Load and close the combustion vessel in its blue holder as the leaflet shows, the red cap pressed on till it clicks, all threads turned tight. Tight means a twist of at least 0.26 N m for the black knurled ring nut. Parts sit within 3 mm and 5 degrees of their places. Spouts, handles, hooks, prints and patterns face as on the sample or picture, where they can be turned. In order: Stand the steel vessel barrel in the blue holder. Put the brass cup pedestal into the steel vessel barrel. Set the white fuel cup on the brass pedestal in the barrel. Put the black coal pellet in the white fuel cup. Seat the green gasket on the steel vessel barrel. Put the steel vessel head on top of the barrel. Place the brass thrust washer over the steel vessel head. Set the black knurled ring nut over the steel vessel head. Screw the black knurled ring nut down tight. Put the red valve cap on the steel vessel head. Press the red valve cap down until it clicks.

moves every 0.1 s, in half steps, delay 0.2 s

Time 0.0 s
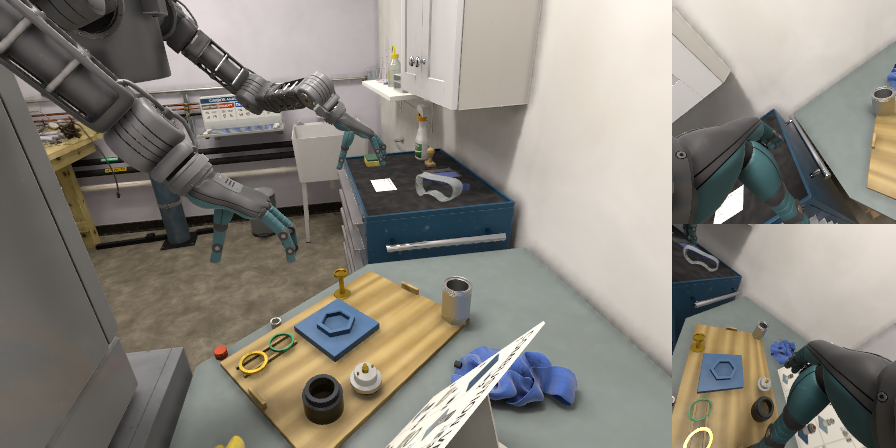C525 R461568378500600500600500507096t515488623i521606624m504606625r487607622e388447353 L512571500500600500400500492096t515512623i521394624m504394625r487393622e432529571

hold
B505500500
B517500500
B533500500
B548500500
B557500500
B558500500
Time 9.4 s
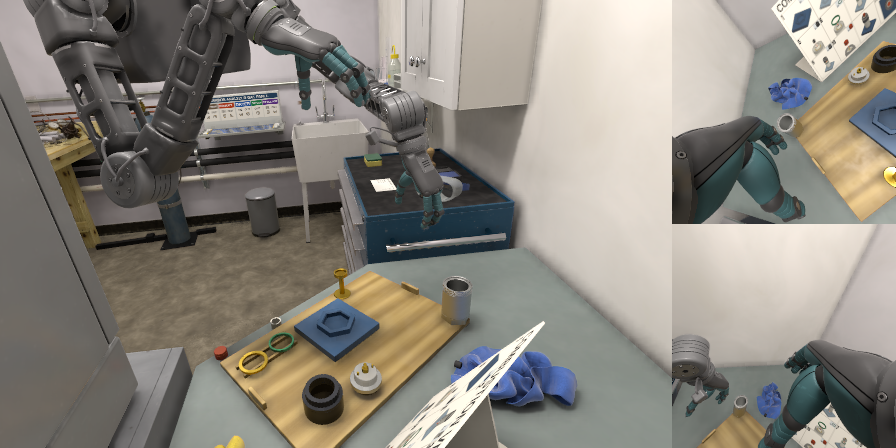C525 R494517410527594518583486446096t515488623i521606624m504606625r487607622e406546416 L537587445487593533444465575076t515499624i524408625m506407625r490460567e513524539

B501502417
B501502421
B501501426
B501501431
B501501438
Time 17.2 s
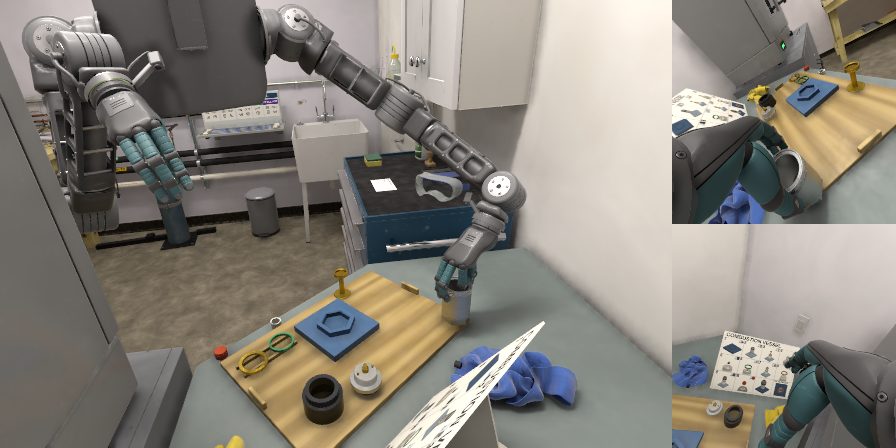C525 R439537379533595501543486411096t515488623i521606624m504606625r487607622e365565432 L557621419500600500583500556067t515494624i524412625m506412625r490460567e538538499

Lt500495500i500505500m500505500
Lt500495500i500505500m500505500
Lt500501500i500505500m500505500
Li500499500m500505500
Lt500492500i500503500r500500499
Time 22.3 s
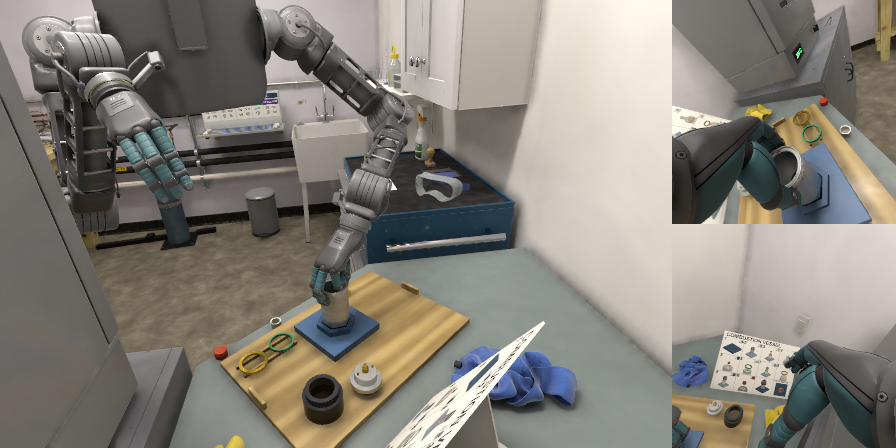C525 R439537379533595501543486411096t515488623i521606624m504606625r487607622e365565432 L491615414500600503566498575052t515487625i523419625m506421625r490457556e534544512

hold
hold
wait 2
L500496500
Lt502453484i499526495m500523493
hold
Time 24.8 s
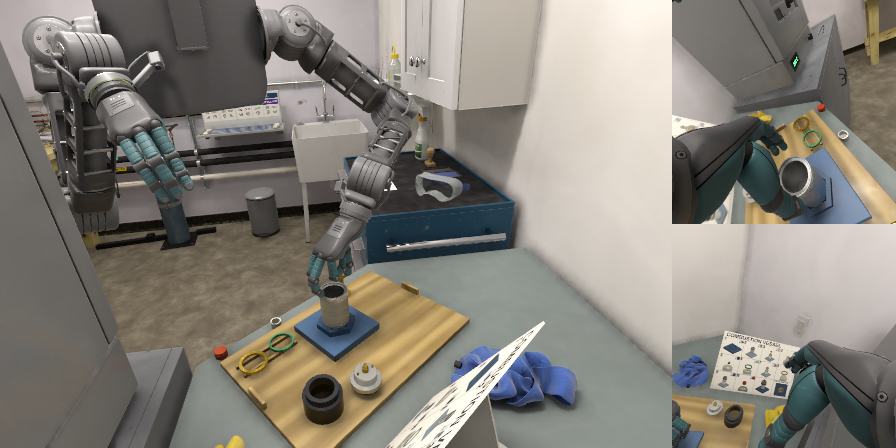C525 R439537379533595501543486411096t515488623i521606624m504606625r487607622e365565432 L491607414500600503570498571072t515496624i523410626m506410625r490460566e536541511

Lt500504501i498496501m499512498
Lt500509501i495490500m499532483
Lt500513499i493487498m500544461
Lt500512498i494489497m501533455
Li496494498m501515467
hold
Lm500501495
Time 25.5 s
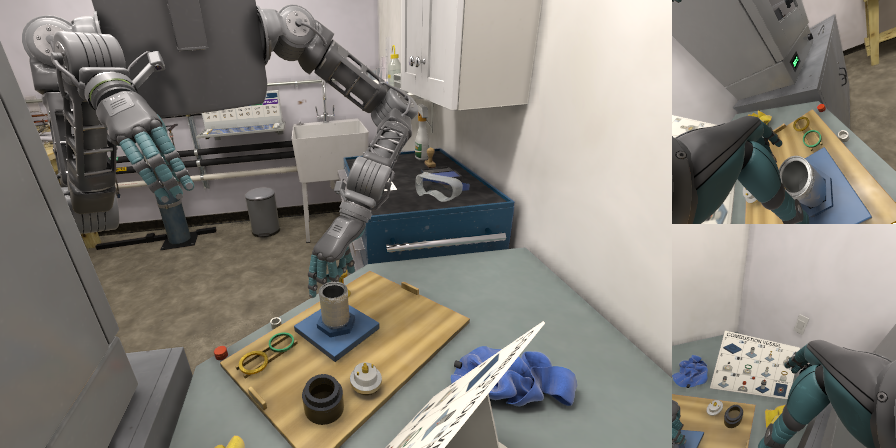C525 R439537379533595501543486411096t515488623i521606624m504606625r487607622e365565432 L491608414500600503570498571070t515510624i516396624m506455584r490460566e536541511

hold
hold
L500494500500498500500t500484502i500516501
L501488502500496500500t500483501i500518498
L501484508500494500500t500485499i500516496
L502482518500492500500t500491493i501514483
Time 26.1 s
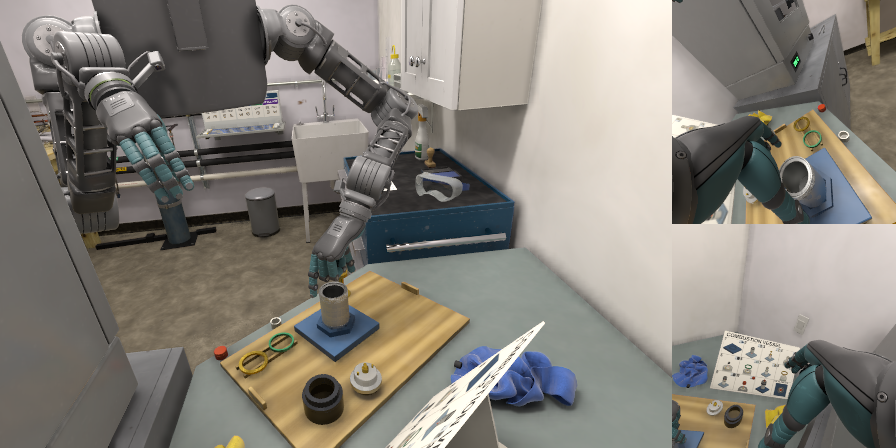C525 R439537379533595501543486411096t515488623i521606624m504606625r487607622e365565432 L491607414500600503570498572060t515505624i515403625m506457575r490460566e536541511

L503486528500488500500t501490486i501511485
L505490539500486500500t501490484i500503492
L506498547499482498500t500496491i500501497
L507504551499480498500t499499497i500499500
L506510553498480501500t499495501i501507497m500500498r500500499
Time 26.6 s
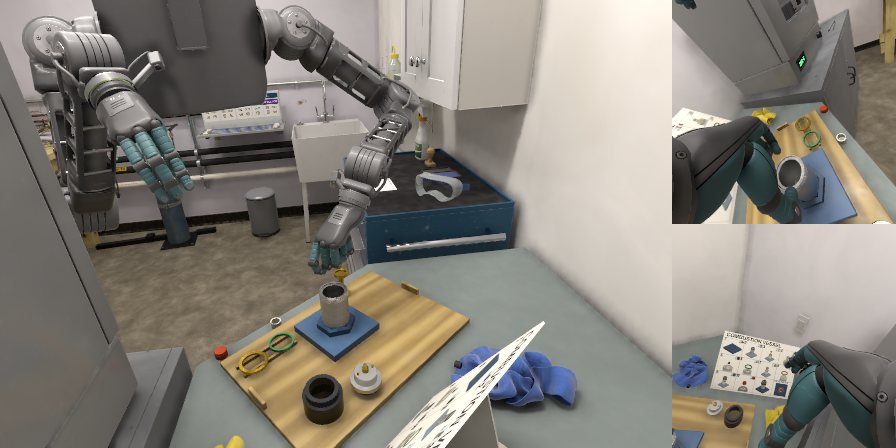C525 R439537379533595501543486411096t515488623i521606624m504606625r487607622e365565432 L491604419500600502564498577032t516487612i516423609m506457575r490460566e539538517

L508512552498482501500t500497498i500501499m500500499r500500501
L506514553500482500500t501492498i501506499m500500498r500500499
L505518551500480500500t501500497i500498500m500500501r500500501
L504522549500480500500
L506526549500482500500t500503499
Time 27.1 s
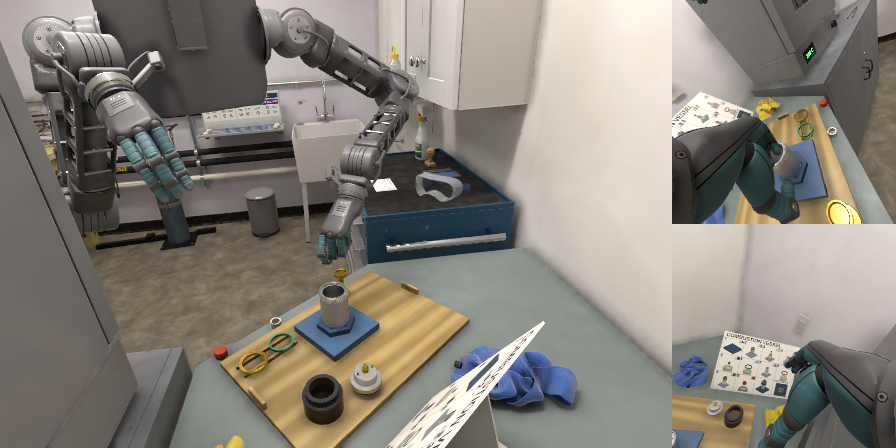C525 R439537379533595501543486411096t515488623i521606624m504606625r487607622e365565432 L493606433500600501549499587024t516480608i517426607m506457573r490460565e541531530

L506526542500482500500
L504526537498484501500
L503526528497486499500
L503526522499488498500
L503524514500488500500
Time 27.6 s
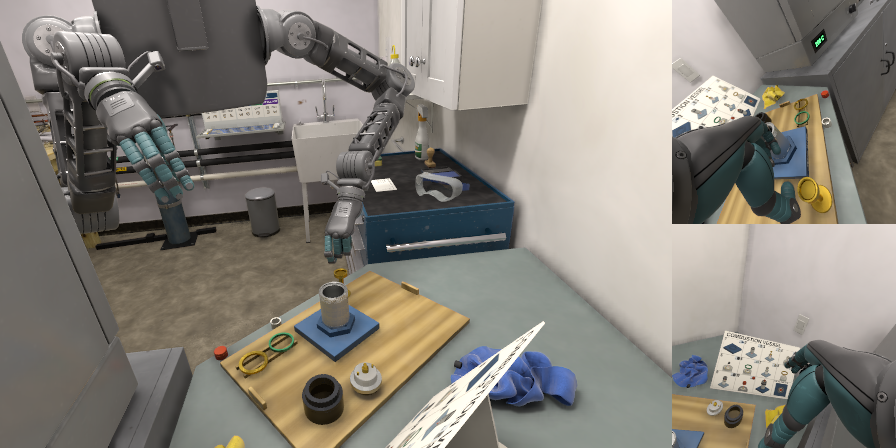C525 R439537379533595501543486411096t515488623i521606624m504606625r487607622e365565432 L494612444499600500535500594028t516483606i516423607m506457574r490460566e539527540

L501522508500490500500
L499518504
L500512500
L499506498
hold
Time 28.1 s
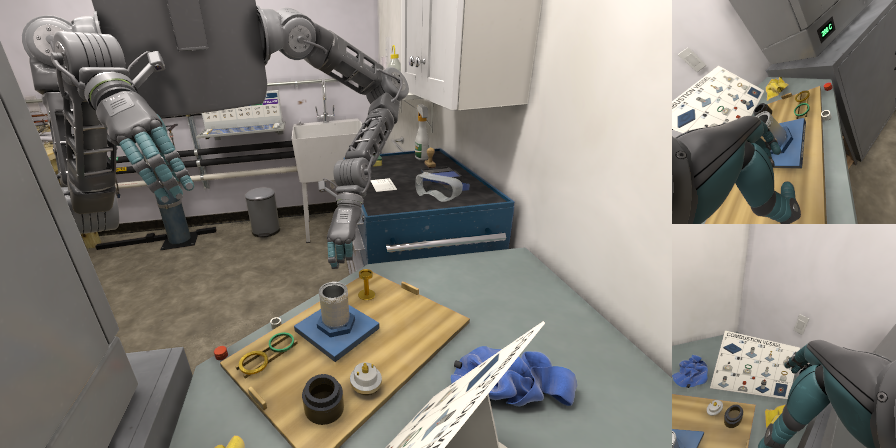C525 R439537379533595501543486411096t515488623i521606624m504606625r487607622e365565432 L494618447500600500528500596028t516483606i516423607m506457574r490460566e536530544

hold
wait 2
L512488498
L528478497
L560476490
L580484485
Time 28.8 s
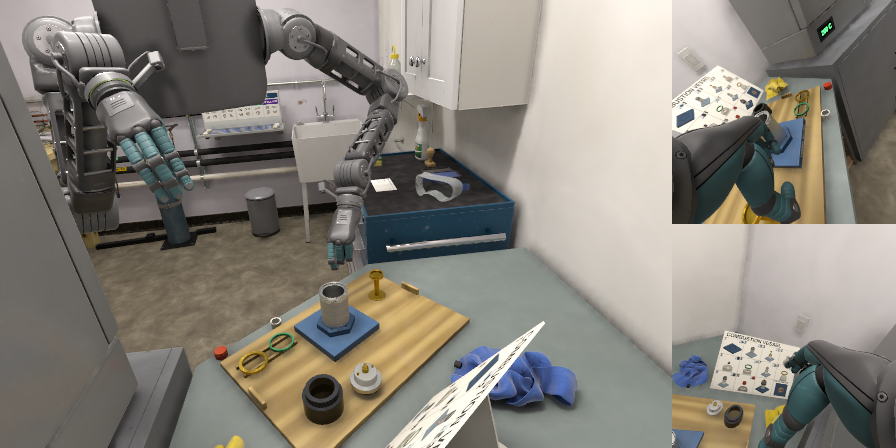C525 R439537379533595501543486411096t515488623i521606624m504606625r487607622e365565432 L495618447500600500528500596028t516483606i516423607m506457574r490460566e536530544

L587496483
L578508486
L554520490
L528524495
L508516497
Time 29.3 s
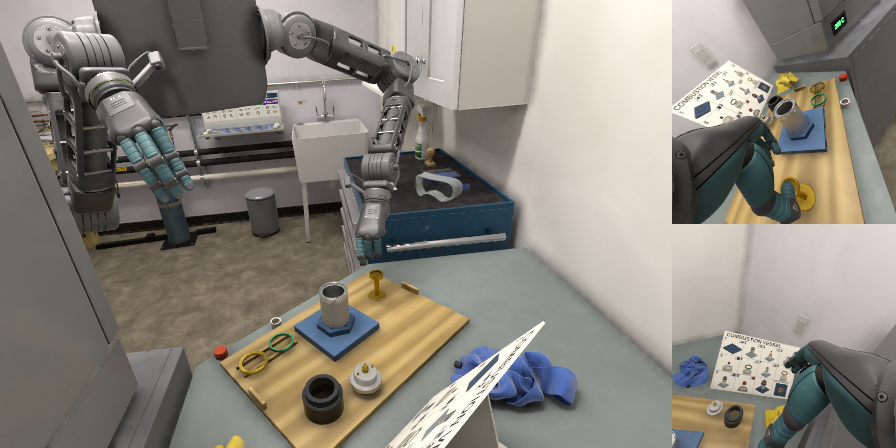C525 R439537379533595501543486411096t515488623i521606624m504606625r487607622e365565432 L512615444500600500528500596028t516483606i516423607m506457574r490460566e543520540

L502506499
hold
hold
hold
hold
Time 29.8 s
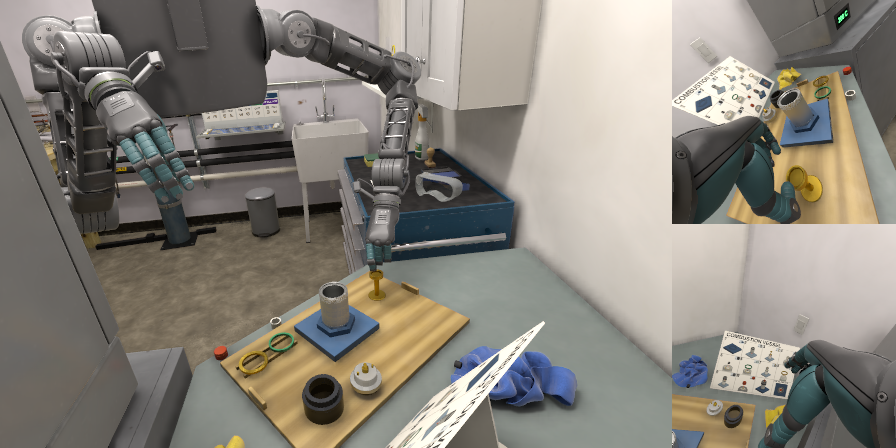C525 R439537379533595501543486411096t515488623i521606624m504606625r487607622e365565432 L516618443500600500528500596028t516483606i516423607m506457574r490460566e544520538

hold
L498500501
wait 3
L500510500
L500522500
L500534500
L500536500t500495500i500505500
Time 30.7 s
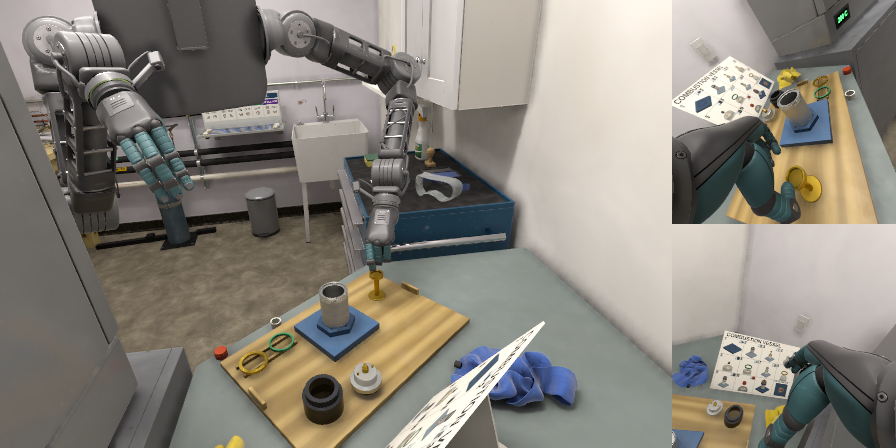C525 R439537379533595501543486411096t515488623i521606624m504606625r487607622e365565432 L516618443500600500528500596028t516483606i516423607m506457574r490460566e543521538

L502532499
L500522500
L500512500t501498500i501505500
Lt501499500i501505500
L500502500t500504500
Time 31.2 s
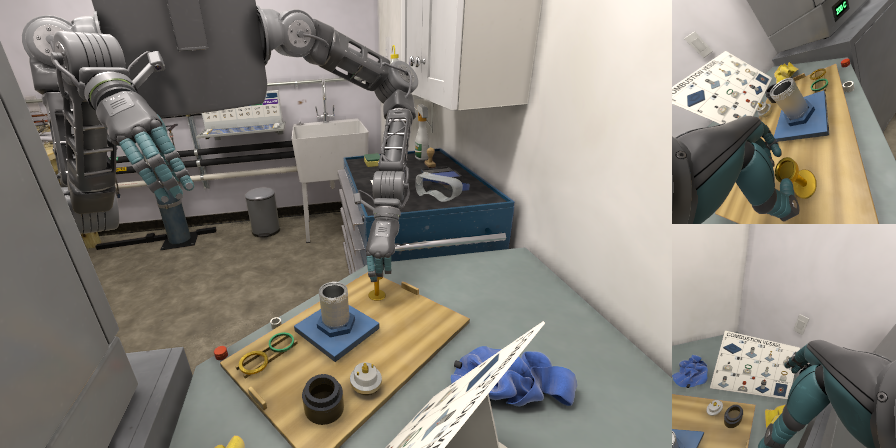C525 R439537379533595501543486411096t515488623i521606624m504606625r487607622e365565432 L516626443500600500528500596022t516479606i517428607m506457574r490460566e541526537

Lt500502500i499500500
Lt500498499i500501499m500500499r500500499
Lt500494499i500504499m500500497r500500497
Lt500493499i501506498
Lm500500497r500500497
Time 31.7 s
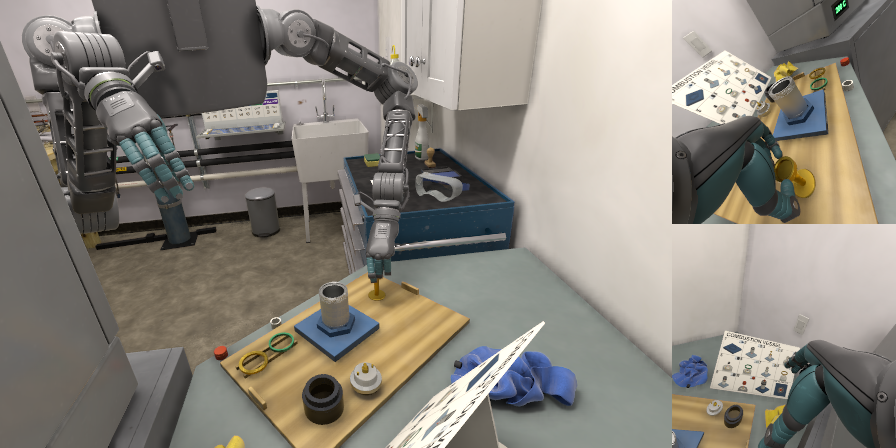C525 R439537379533595501543486411096t515488623i521606624m504606625r487607622e365565432 L516627443500600500528500596020t517479606i517432607m506457574r490460566e541527537

Lt501493498i501506498m500500497r500500497
Lm500500497
Lt501494498m500500497r500500497
Lm501500497r500500497
hold
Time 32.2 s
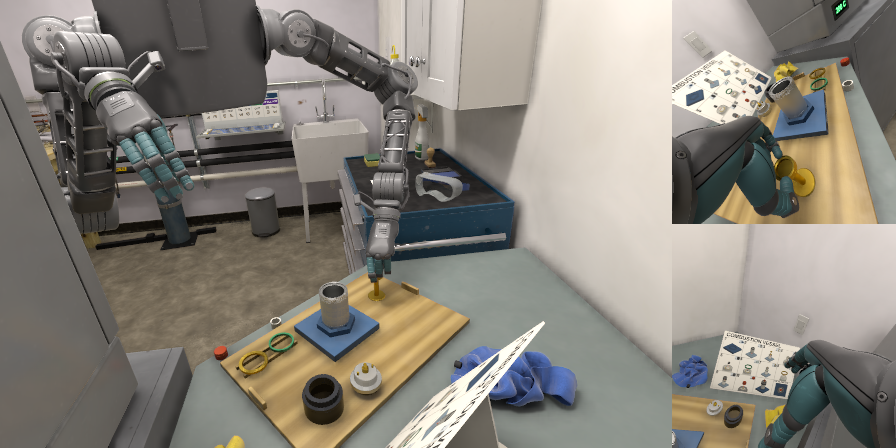C525 R439537379533595501543486411096t515488623i521606624m504606625r487607622e365565432 L516627443500600500528500596017t517476607i517432607m506457569r490460561e541527537

Lm500500497r500499497
hold
L500494500m500500497
L500484500m500499498r500499499
L499470498500502500500
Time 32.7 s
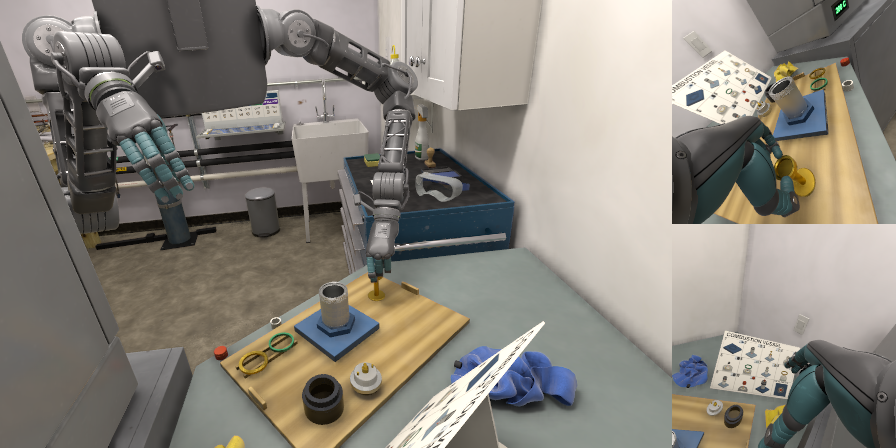C525 R439537379533595501543486411096t515488623i521606624m504606625r487607622e365565432 L516627443500600500528500596017t517476607i517432607m506457565r490459557e541527537

L496456495500506500500
L491442486500510500500m500499499r499499499
L479432476500514500500i501507497
L468426462500518500500
L456424452500522500500
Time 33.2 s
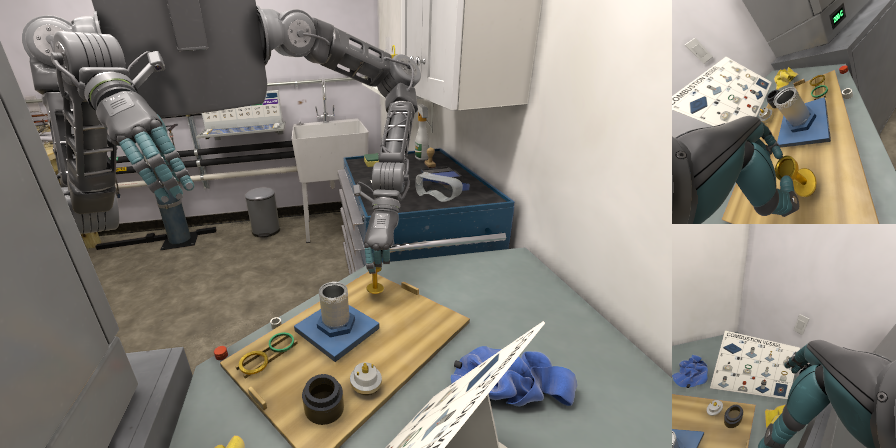C525 R439537379533595501543486411096t515488623i521606624m504606625r487607622e365565432 L515620443500600500530500595017t517476607i517432608m506456563r490458556e544521537

L447424440500522500500t499495498
L440428432499524503500
L437436427499522503500
L437448427500522500500
L441466434500520500500
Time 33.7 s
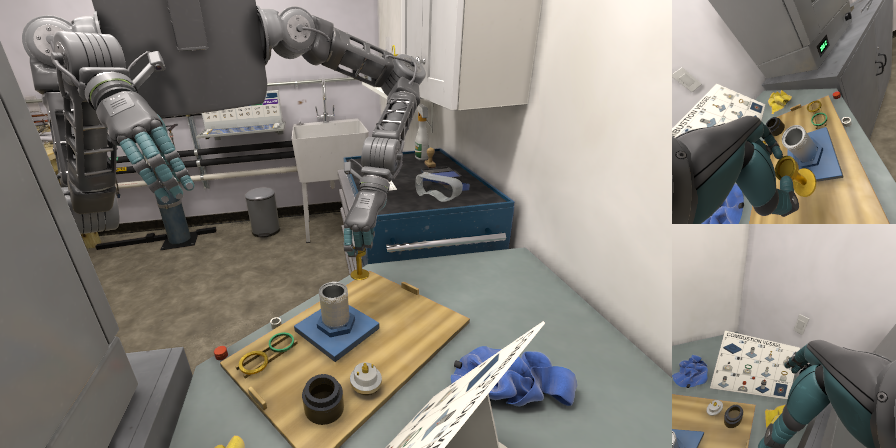C525 R439537379533595501543486411096t515488623i521606624m504606625r487607622e365565432 L504600430500600500547500588017t517476607i517432608m506455562r489457555e545523530

L451486443500516500500
L465506461500512500500
L483518481
L494520496
L500512500
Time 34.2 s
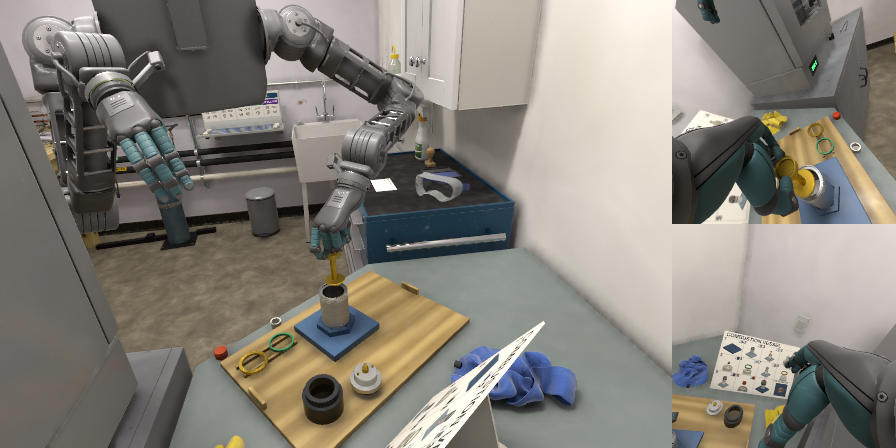C525 R439537379533595501543486411096t515488623i521606624m504606625r487607622e365565432 L491593414500600500560500580017t517476607i517432608m506455562r489457555e541535514

hold
hold
hold
L502508499501502504500
L504518499504502505500
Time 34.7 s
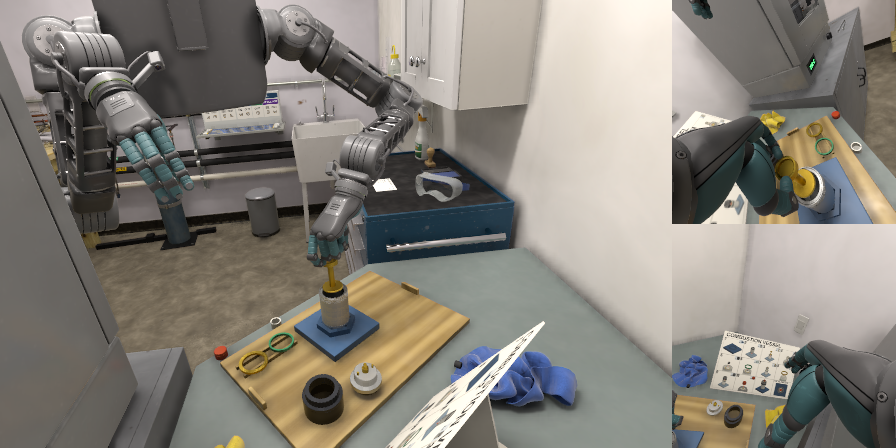C525 R439537379533595501543486411096t515488623i521606624m504606625r487607622e365565432 L490596413500600500561500579017t517476607i517432608m506455562r489457555e540537513

L504532499504500505500
L500538500
L499544503
L500544500
L502542499
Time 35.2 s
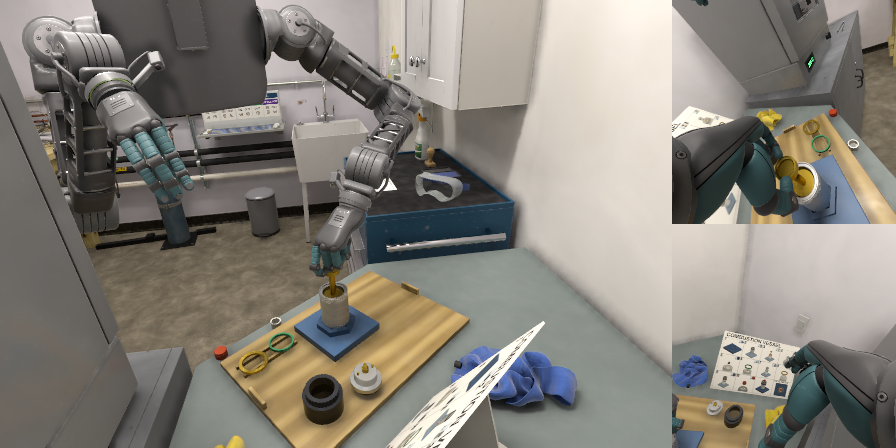C525 R439537379533595501543486411096t515488623i521606624m504606625r487607622e365565432 L490603413497600502561500579017t517476607i517432608m506455562r489457555e538538513

L499538498
L500534500
L500528500
L500514500
hold
